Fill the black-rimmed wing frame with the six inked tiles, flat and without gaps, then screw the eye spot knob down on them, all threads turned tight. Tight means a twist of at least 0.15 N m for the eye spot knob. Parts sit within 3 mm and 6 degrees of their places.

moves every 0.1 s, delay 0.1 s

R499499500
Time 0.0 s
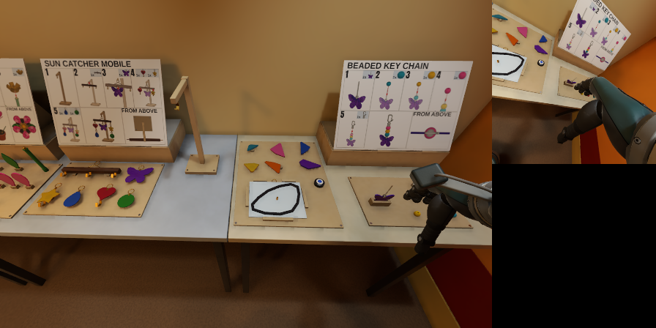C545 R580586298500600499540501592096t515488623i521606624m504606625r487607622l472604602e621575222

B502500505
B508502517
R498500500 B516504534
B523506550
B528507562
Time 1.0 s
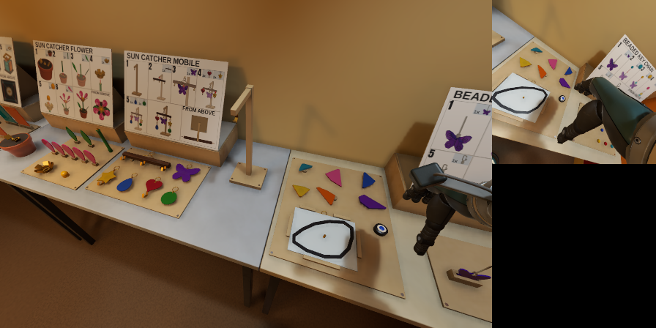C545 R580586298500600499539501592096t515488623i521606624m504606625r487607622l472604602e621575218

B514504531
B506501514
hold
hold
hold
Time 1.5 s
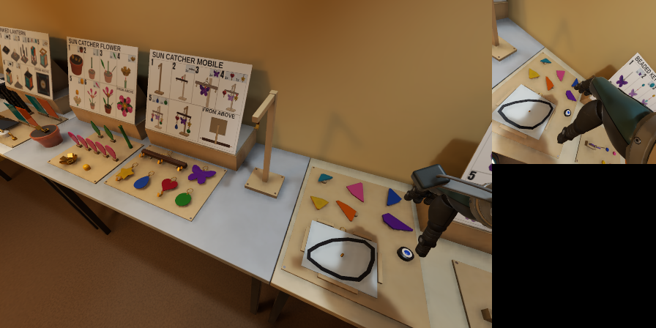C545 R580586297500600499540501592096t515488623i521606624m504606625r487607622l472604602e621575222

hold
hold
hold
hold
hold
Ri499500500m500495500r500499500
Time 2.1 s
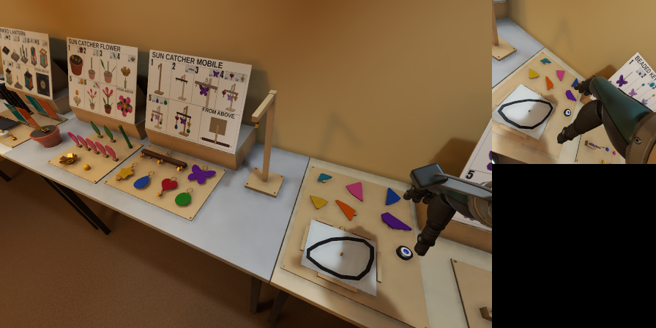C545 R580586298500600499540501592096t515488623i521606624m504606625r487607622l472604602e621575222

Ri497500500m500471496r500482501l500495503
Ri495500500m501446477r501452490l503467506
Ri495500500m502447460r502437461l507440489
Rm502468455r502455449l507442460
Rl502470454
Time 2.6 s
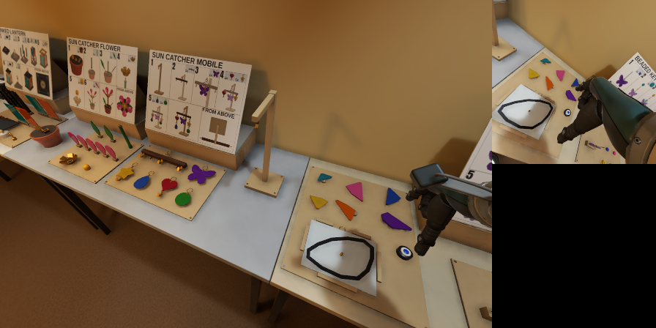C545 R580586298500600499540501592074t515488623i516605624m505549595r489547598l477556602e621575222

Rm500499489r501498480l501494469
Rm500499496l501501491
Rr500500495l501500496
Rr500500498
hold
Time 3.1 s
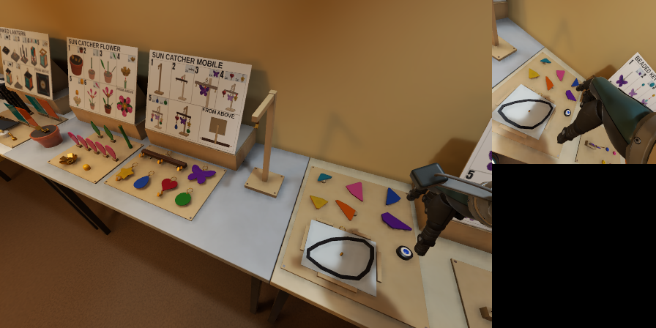C545 R580586298500600499540501592072t515488623i515605624m506543574r490540567l479539561e621575222

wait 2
R499499502501500500500
R499498506503500500500
R499496511506501500500e501497497
R499494515508501500500e502495496
R500492519510501500500e503495495
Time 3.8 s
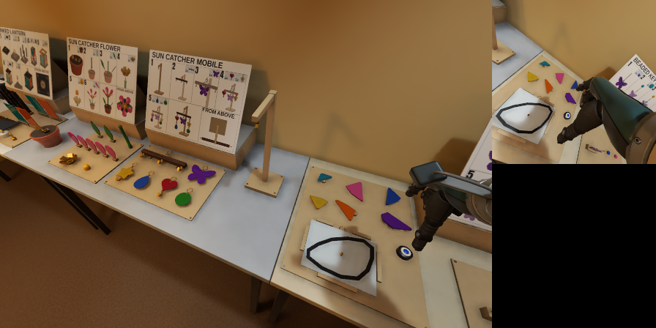C545 R580586301500600503540497592071t515488623i515605624m506543574r490540566l479539560e621575222

R500491523513500500500e501495496
R501488526515500500500e501495496
R501486528517500499500e502494495
R500484529518499499500e503493494
R499481530520497499500e502492494
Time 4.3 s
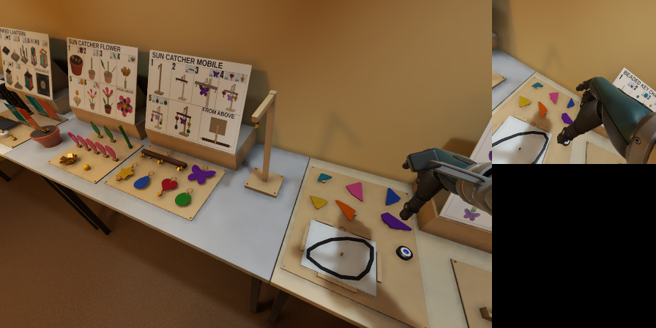C545 R582580315500596527541475588071t515488623i515605624m506543574r490540566l479539560e622572222

R498478529521495498500e502492493
R497477528522493497500e502492492
R494476526522491496500e502492493
R490477522521488494500e501491494
R486479518520486493500e502491492
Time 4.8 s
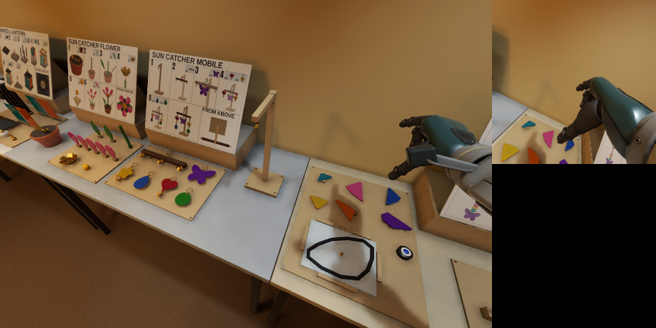C545 R581568332499580560530443577071t515488623i515605624m506543574r490540566l479539560e623567220

R482484513519483492500e501491492
R479489508516481491500e502491491
R477495502513479490500e502491490
R474500496511477489500e501491491
R474500492509475489500e501494491
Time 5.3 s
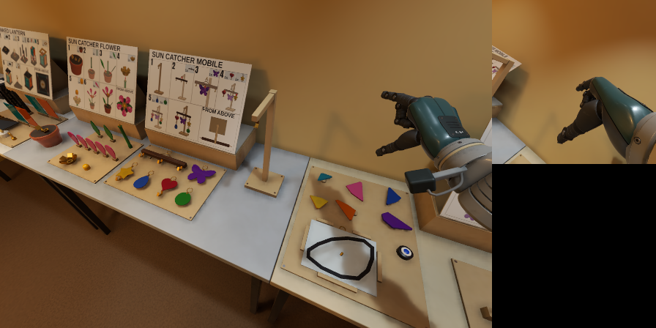C545 R572560339487559579497420560071t515488623i515605624m506543574r490540566l479539560e623562217

R475498489507474490500e501495493
R477498486504475490500
R480503482501476488500
R485510479498476487500
R491517477495478485500
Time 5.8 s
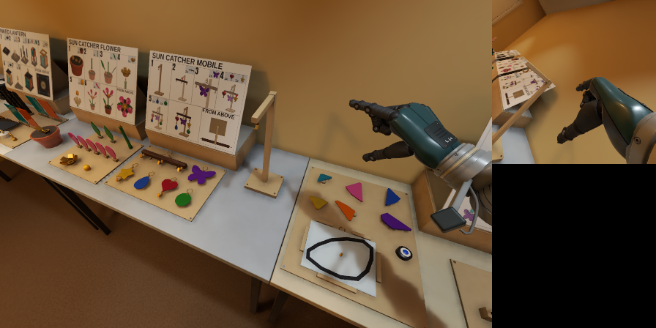C545 R559562332463556574458419541071t515488623i515605624m506543574r490540566l479539560e624558215

R497522476492480484500
R503526475489482484500
R509529475487485483500e501511499
R514529475486487482500e501516499
R520530476485490483500
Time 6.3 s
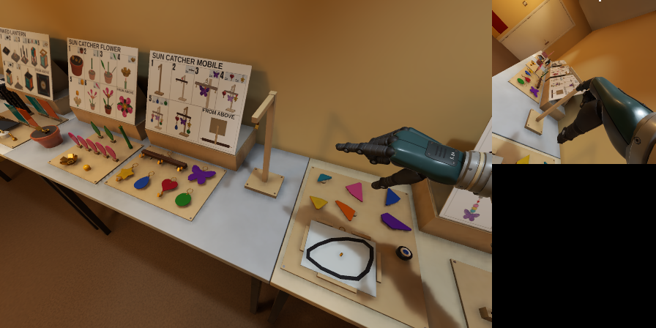C545 R559574319460577550425441530071t515488623i515605624m506543574r490540566l479539560e624554213

R522525476485492484500
R523523477485494484500
R525519478485495485500
R524516480486497486500
R523513482487498488500
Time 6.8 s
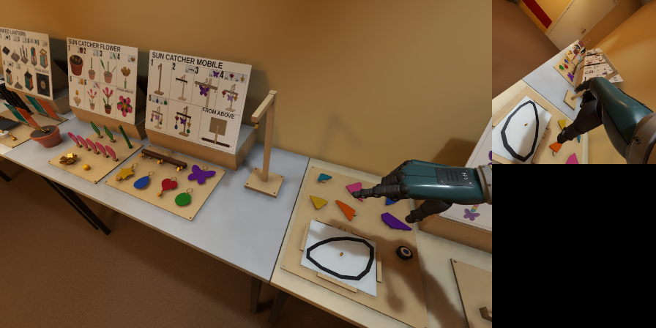C545 R572589305480596522408474530071t515488623i515605624m506543574r490540566l479539560e624554212

R520510484489499489500
R517508487491500491500
R513505489493500493500
R509503492495500495500
R505501495497500497500
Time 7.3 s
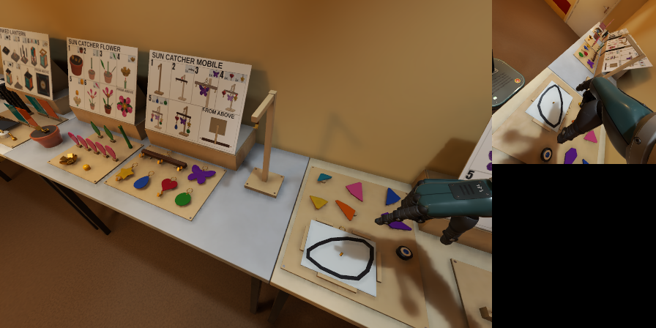C545 R583594297497600503405496532071t515488623i515605624m506543574r490540566l479539560e623552212

R501500498
hold
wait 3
R497499499
hold
R498499499500500499500
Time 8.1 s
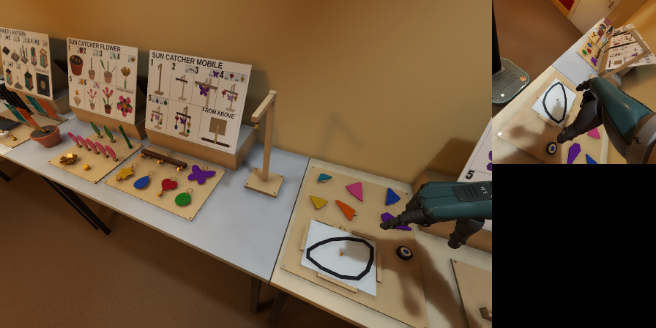C545 R585595295499600500405499532071t515488623i515605624m506543574r490540566l479539560e623552212

hold
hold
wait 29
R499500500500499500500i500498501
R500500501499494500500t500506502i500488502
R501500504498487500500t500511501i500483499
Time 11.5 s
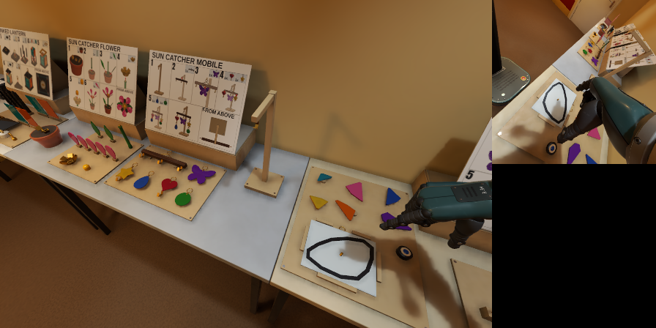C545 R585595295500600500405500530071t515488623i515604624m506543574r490540566l479539560e624552212

R504501509497478501500t500511501i500486497
R507502512496470500500t500511500i500490490
R508504515495464499500t500509496i501490484
R509505517495461499500t500511489i501489486
R510507518495461498500t500512483i500497493
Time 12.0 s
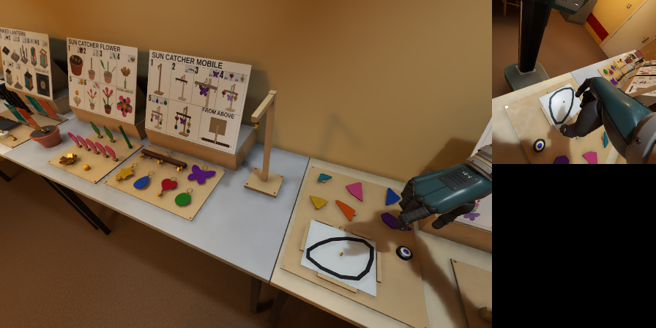C545 R588596301501600493402500481041t515506623i516580612m506543574r490540566l479539560e622552230

R511509519495461497500t500509486i500497498e480496552
R511511520496462496500t500505498i501496499e477487549
R512512522496462495500t500507504i502489497m500500498r500501498l500501498e473482546
R514514522497463495500t500502498i500500501m500501500r500501500l500501500e471481544
R515516523498464495500t500506495i500496499m500500499r500500499l500500499e470482539
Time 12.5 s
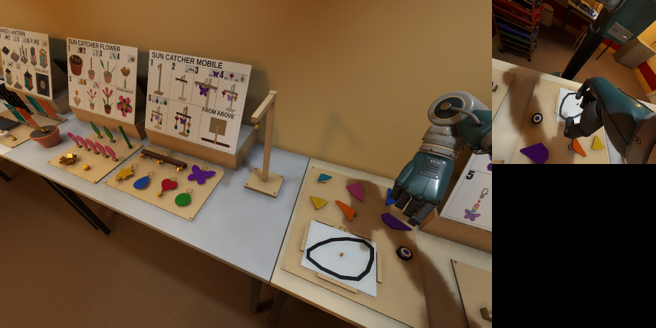C545 R596602311512599490437499422023t516519612i517570606m506543573r490540565l479539559e611547257

R517518524499464494500t501499495i499506501m500500501r500500501l500499501e470485535
R518520526500464494500m500500501e473495530
R519523527500465494500t500497499e477505525
R519525528501466494500
R521528529502466494500
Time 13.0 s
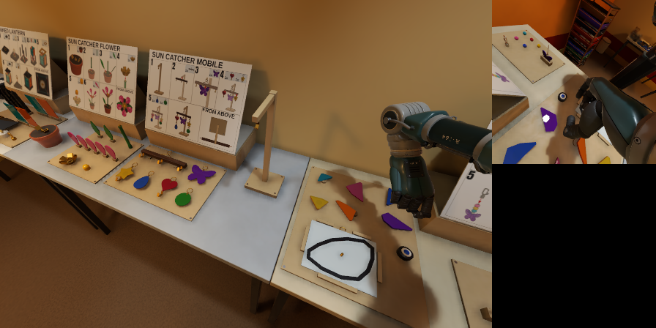C545 R606613325524597499497500400026t516519606i516576607m506544574r490540566l478539560e597543273

R522531530502466494500
R523533531502467495500
R523535532503468495500
R523534530504472496500
R520530526504476497500
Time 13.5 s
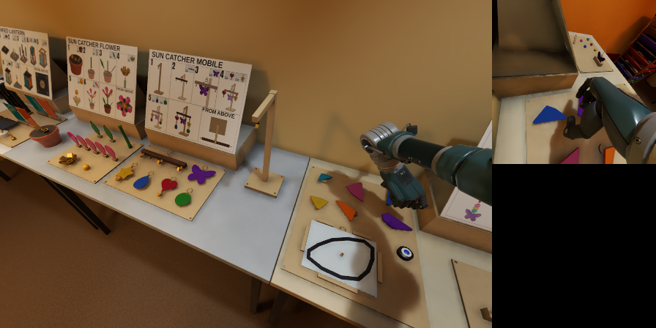C545 R618630342526595517553501415026t516518606i516576607m506544574r490540566l478539560e591551280

R515522519503483497500
R509515512502489498500e500521500
R504507506501494499500e502517498
R502502501501498499500e501507498
hold
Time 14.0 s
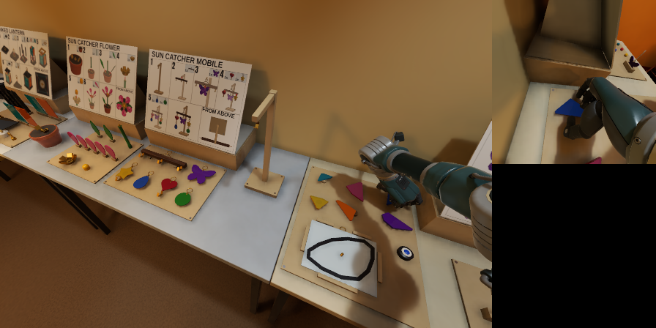C545 R624639350523594525571501429026t516518606i516576607m506544574r490540566l478539560e590561280

hold
hold
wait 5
R499501497
R499502496500499500500
R499504496
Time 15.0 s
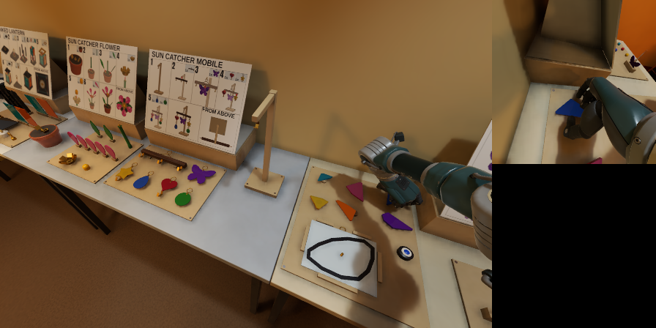C545 R624639350524594525571501429026t516518606i516576607m506544574r490540566l478539560e591560280

R499505498
R498506499
R498505500
R499504499
R499503499
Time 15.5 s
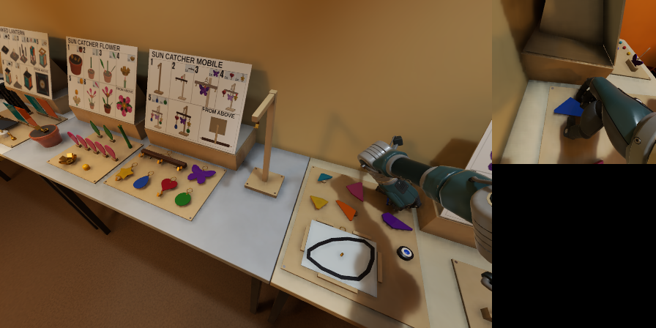C545 R624642349524594526571501430026t516518606i516576607m506544574r490540566l478539560e591561280

hold
hold
hold
Rt501505500i501495500
Rt501510500i501490500
Rt500501500i500498500m500500499r500500499l501501499
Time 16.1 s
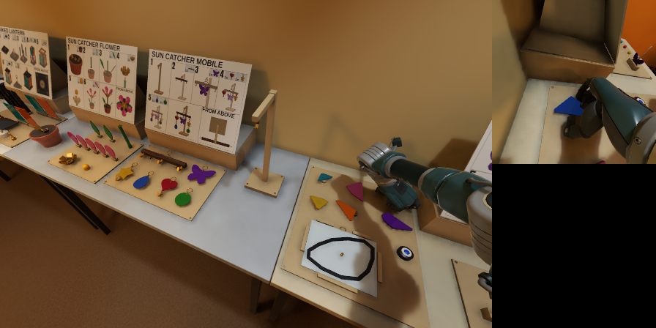C545 R624643349524594526571501430023t516521606i517573607m506544574r490540566l478539560e591562280

Ri500499500m500500501r500499500l501500500
Ri500499499m500500499
Rt500500499i500497499m500500497r500500497l500500498
R499497499t500502499i500496499r500500497
R499494499t501504500i500496501m500500501r500500501l500500501
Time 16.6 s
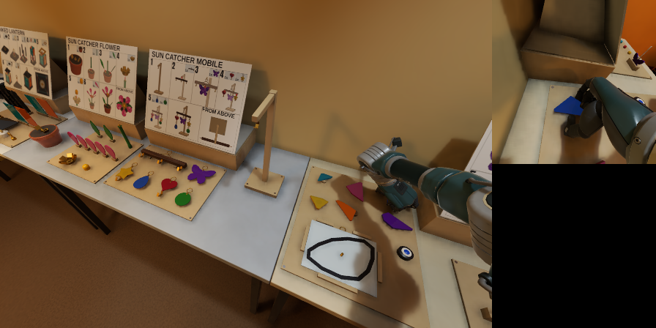C545 R624643349524594526571501430020t516521606i517569607m506544572r490540564l479539558e591562280

R495488497500502500500t501501501i500501501l500500502
R489482492500505499500t500502500i500499500m500500502r500501501l500500501
R479482485500508499500i501497498m500500497r500500497l500500498
R468489478500512499500t500504499i501495498l501500497
R460496472500516499500m500500497r500500497
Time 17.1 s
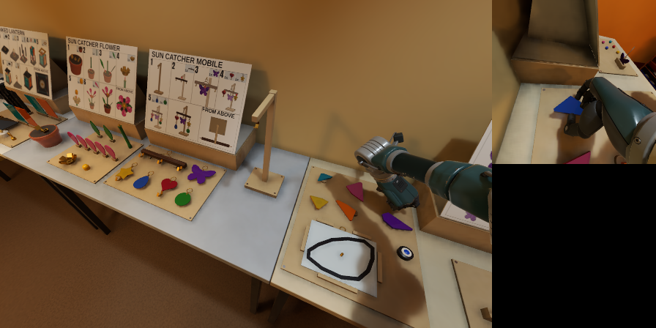C545 R618636345527593524565501424018t517523606i517568607m506544572r490540564l479539558e593557279

R456499469499519498500m500500497r500500497l501501497
R454500467499520498500m500500497r500500497
R452500467499520499500m500500497r500500497l500500498
R452500467499520499500m500500497r500501498l500500498
R453500467499520499500e496503504
